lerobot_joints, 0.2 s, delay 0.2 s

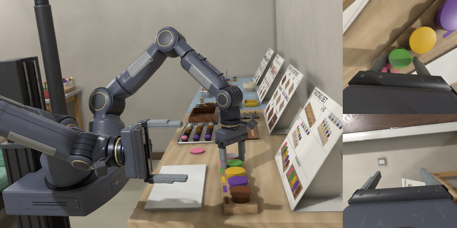R joints 107 41 80 136 149 43 -129, 459 -391 260, 100 -7 0, 0 0 -100, 110. L joints -11 53 5 82 -30 54 -6, 536 85 55, 0 1 -100, -64 -77 0, 76. Torso joints 487. Base. Camera 626 -1135 520, -22 95 -22, 97 21 -9
{"right_j1.pos": 106.8, "right_j2.pos": 40.7, "right_j3.pos": 80.1, "right_j4.pos": 135.8, "right_j5.pos": 148.7, "right_j6.pos": 42.7, "right_j7.pos": -128.5, "right_grip.pos": 100, "left_j1.pos": -10.8, "left_j2.pos": 53.2, "left_j3.pos": 4.8, "left_j4.pos": 82.3, "left_j5.pos": -29.8, "left_j6.pos": 53.6, "left_j7.pos": -6.2, "left_grip.pos": 69, "t1.pos": 486.7, "forward.pos": 0.0, "left.pos": 0.0, "turn_left.pos": 0.0}

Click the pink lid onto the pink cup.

{"right_j1.pos": 106.8, "right_j2.pos": 40.6, "right_j3.pos": 80.1, "right_j4.pos": 135.9, "right_j5.pos": 148.7, "right_j6.pos": 42.8, "right_j7.pos": -128.5, "right_grip.pos": 100, "left_j1.pos": -9.1, "left_j2.pos": 46.8, "left_j3.pos": 5.0, "left_j4.pos": 87.5, "left_j5.pos": -29.3, "left_j6.pos": 54.3, "left_j7.pos": -8.0, "left_grip.pos": 69, "t1.pos": 486.8, "forward.pos": 0.0, "left.pos": 0.0, "turn_left.pos": 0.0}
